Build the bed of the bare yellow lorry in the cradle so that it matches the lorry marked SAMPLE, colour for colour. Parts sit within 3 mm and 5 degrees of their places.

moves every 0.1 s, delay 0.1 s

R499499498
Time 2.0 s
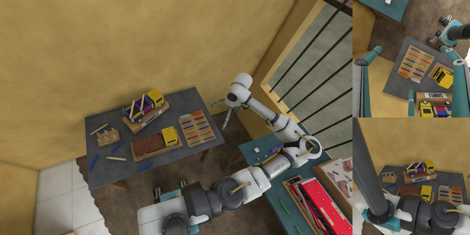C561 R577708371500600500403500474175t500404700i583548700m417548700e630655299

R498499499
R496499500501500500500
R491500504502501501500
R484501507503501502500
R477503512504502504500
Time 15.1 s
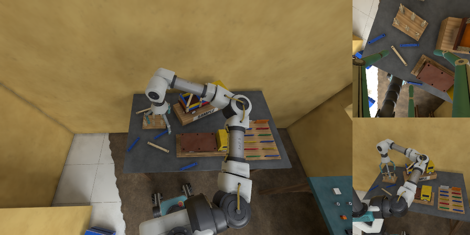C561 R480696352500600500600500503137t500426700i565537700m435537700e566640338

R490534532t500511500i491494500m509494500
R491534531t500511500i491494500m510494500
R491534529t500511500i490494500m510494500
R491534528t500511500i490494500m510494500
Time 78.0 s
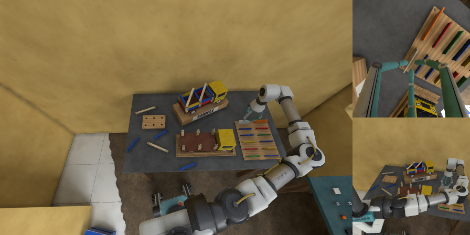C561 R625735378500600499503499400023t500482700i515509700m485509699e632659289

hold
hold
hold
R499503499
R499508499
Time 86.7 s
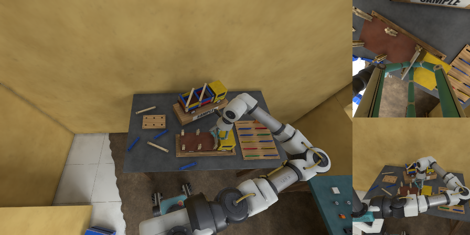C561 R562718339495600499600505503001t500491700i504503699m494503698e634657286

R500523499t500503499i498497499m502497499
R500518499t500499500i501500500m499500500
Rt500499500i501501500m499501500
Rt500499500i502501500m498501500
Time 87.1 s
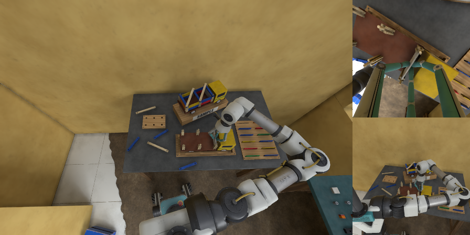C561 R562726339495600498600505504003t500489700i505503699m494503699e635658285

Rt500499500i503502500m498502500
Rt500496499i507504500m494504500
R500500499t500495499i509506500m492505501
Rt500497500i510506501m491506502
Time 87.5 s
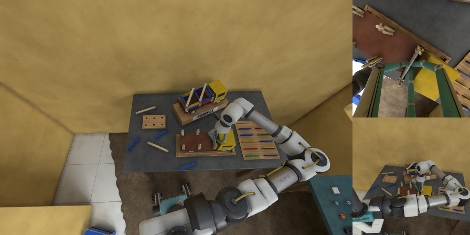C561 R562726339495600499600505504007t500487700i507503699m492503698e635658285

Ri508506501m492507502
Rt500501500i507506502
R501496499m494507502
R501489499i504506502m495507502
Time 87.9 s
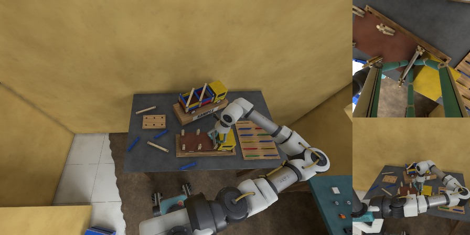C561 R562726339495600499600505504019t500484700i514506699m486506699e635658286

R503476500500501500500m496507502
R506462501500502500500i500504501
R516456506500505500500t500498500i501503500m498505500
R530461512500510500500i499499499m501500499
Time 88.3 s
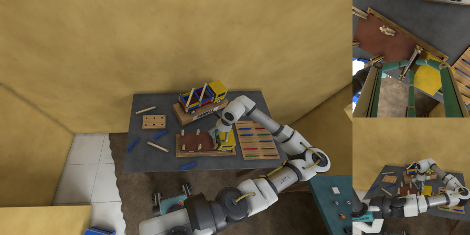C561 R563720340495600499600505503027t500484700i518512701m481512701e635658285

R542473517499516499500i498497499m503496499
R547485519499520499500
R547495519499523498500
R545501519500524498500
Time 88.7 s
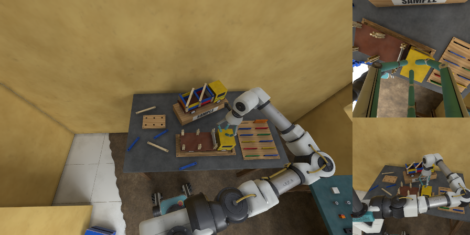C561 R575710345495600499599505487025t500482700i516510700m483510700e636656281

R543505518500524498500
R542507518500524498500
R542509517499524498500
R542510517500525498500
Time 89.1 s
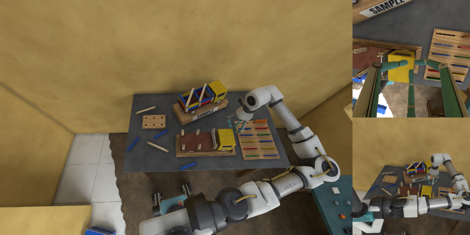C561 R590711352496600499592503460024t500482700i516509700m484509700e638655277

R542511517500524499500
R542511517500524499500
R542511517500524499500
R541511517500524498500
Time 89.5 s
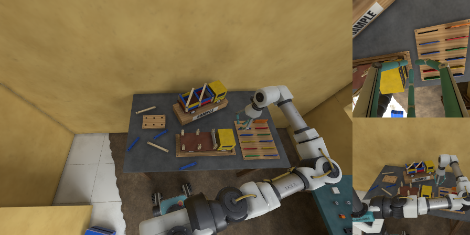C561 R605716358497600499576502435024t500482700i516509700m484509700e638655276

R541511517500524498500
R541511517501524498500
R542511517501524498500
R542512517501524498500
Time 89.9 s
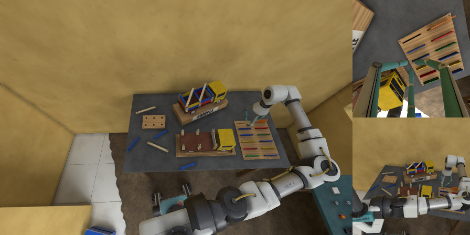C561 R619720364498600499555500416024t500482700i516509700m484509700e637656277

R542512517500524498500
R541512518500524498500
R544514518500524499500
R547517520501523499500e490506524
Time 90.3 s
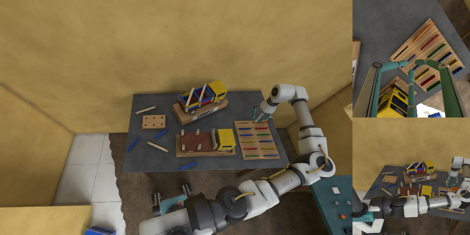C561 R634725371499600499529499404024t500482700i516509700m484509700e636657281

R548520519501519498500e488504527
R543520518501513498500e485507529
R532518513501507498500e487507525
R519516507
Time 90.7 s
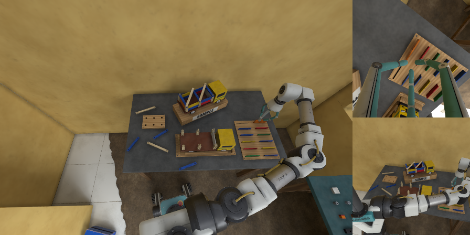C561 R650731378499600499506499400024t500482700i516509700m484509700e632659289

R508511502
R502505500
hold
hold
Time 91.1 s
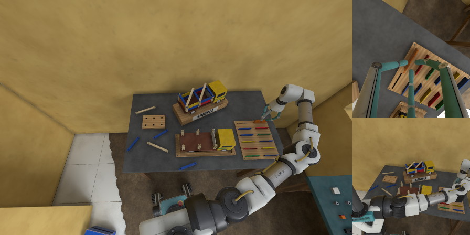C561 R655736380500600500503500400024t500482700i516509700m484509700e630660293

hold
R498502498
R498507498
R498514498
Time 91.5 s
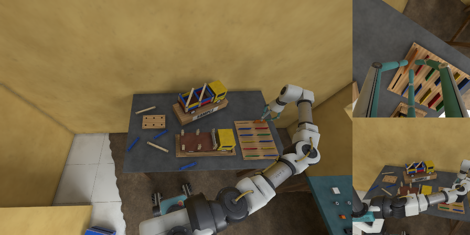C561 R655737380500600500503500400024t500482700i516509700m484509700e630660293

R498518498t500503500i497498500m503498500
R498517498t500505500i495497500m505497500
R499512498t500505500
Rt500505500i495497500m505497500
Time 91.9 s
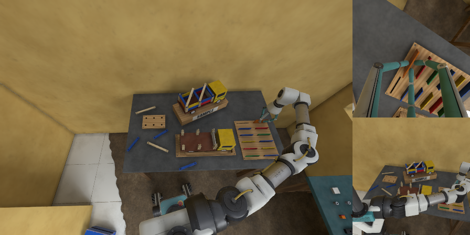C561 R655743379500600500503500400016t500486700i512507700m488507700e630662293

Rt500505500i495497500m505497500
Rt500505500i495497500m505497500
Rt500501500i495497500m505497500
Ri495497500m500499500
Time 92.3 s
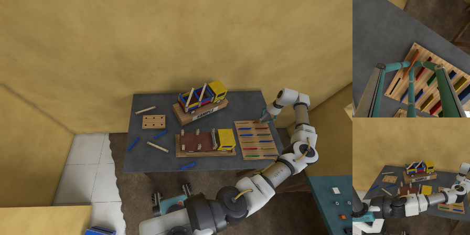C561 R655744380500600500503500400005t500490700i507505700m493505700e630662293

Rt500504498i497498498m503497498
Rt500510496i494496496m507495496
Rt500513495i490492494m513492494
Rt500513496i488491494m513491494
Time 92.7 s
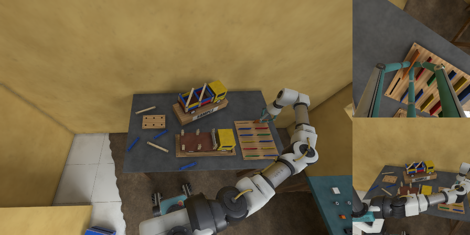C561 R655744380500600500503500400002t500491699i505504699m495504699e630662293

hold
R499495499t500511496i489490494
R499489499m511490495
R492481499
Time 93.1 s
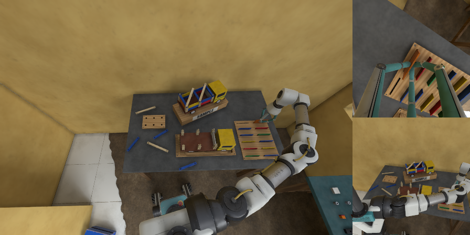C561 R655744380500600500503500400001t500492699i505504699m495504699e630662293

R480473499500499500500
R464469499500497500500
R451470499500494500500
R441472499500491500500
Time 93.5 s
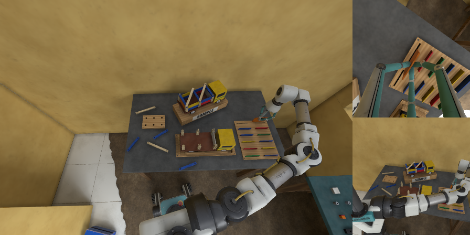C561 R648736380500600500505500400001t500492699i505504699m495504699e631660291

R437475498500487501500
R435477498500483501500
R434478497499480501500
R434479495499478501500t500512496i490490495m510490495
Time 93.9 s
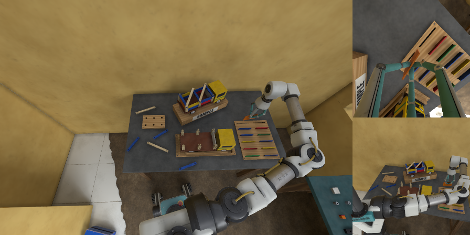C561 R627728380500600501521501402001t500492699i505504699m495504699e632659289

R434480494499477501500
R435480492500477501500
R436480491500477501500
R436481489500477501500e493498512
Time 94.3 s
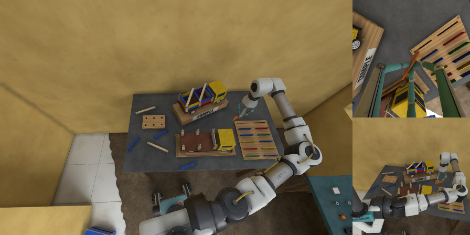C561 R605721378500600500546500411001t500492699i505503699m495503699e631659292

R437481487500477501500e492495514
R438481485500477501500e490496516
R439480483500477501500
R439480481500477501500
